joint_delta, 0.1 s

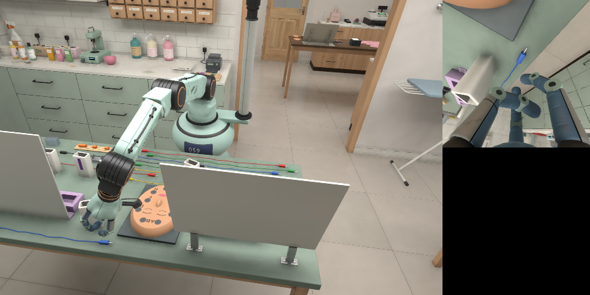R joints 8 62 40 -23 67 3, 680 -193 78, 3 -38 -92, 100 -4 5, 25, tips 0 28 102, 15 8 146, -15 8 147. Torso joints 284. Base. Camera 1214 226 755, -84 -8 -54, -12 99 4

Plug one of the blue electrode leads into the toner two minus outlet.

R503499501515499575501t500500499i500500500m500501499 B500500500
